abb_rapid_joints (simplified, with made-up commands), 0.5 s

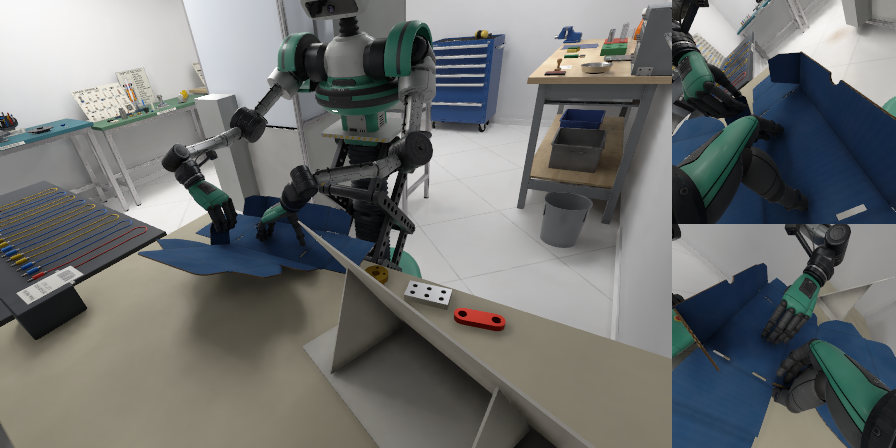R joints 57 16 -31 51 69 -88 -78, 579 -126 860, -1 0 -100, -3 100 0, 14, tips 15 31 125, 21 62 125, 4 59 126, -13 58 122, -28 64 109. L joints 42 16 -36 74 64 -76 -58, 515 30 815, 0 -3 -100, -9 100 -3, 96, tips 15 12 123, 21 -106 124, 4 -108 125, -13 -107 122, -28 -104 102. Torso joints 283. Base. Camera 1091 648 1333, -69 -52 -51, -54 83 -11
T_ROB_R: MoveAbsJ [57.0,15.5,-30.7,51.2,69.4,-88.3,-77.9], v10, fine, tool0;
T_ROB_R: g_MoveTo 14.2;
T_ROB_R: Set_thumb [15.4,31.1,124.7];
T_ROB_R: Set_index [21.0,62.0,125.2];
T_ROB_R: Set_middle [4.2,58.6,125.5];
T_ROB_R: Set_ring [-12.6,58.4,121.9];
T_ROB_R: Set_little [-27.6,63.8,109.4];
T_ROB_L: MoveAbsJ [41.5,15.6,-36.1,74.2,64.3,-75.9,-58.0], v10, fine, tool0;
T_ROB_L: g_MoveTo 96.0;
T_ROB_L: Set_thumb [15.1,11.5,122.7];
T_ROB_L: Set_index [21.0,-105.7,124.2];
T_ROB_L: Set_middle [4.4,-107.5,125.0];
T_ROB_L: Set_ring [-12.5,-106.9,121.6];
T_ROB_L: Set_little [-28.1,-104.4,102.2];
Set_torso [282.7];
Set_base [0.0,0.0,0.0];

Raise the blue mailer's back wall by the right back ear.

T_ROB_R: MoveAbsJ [57.3,15.1,-30.8,50.8,69.3,-88.2,-77.7], v10, fine, tool0;
T_ROB_R: g_MoveTo 1.1;
T_ROB_R: Set_thumb [15.4,35.7,124.0];
T_ROB_R: Set_index [21.0,52.8,125.4];
T_ROB_R: Set_middle [4.2,51.0,125.6];
T_ROB_R: Set_ring [-12.8,53.4,121.3];
T_ROB_R: Set_little [-27.8,53.0,109.4];
T_ROB_L: MoveAbsJ [41.7,15.2,-36.6,73.0,63.8,-75.6,-58.0], v10, fine, tool0;
T_ROB_L: Set_thumb [16.0,7.9,123.6];
T_ROB_L: Set_index [21.0,-105.0,124.1];
T_ROB_L: Set_middle [2.5,-105.9,125.8];
Set_base [0.1,0.0,0.0];
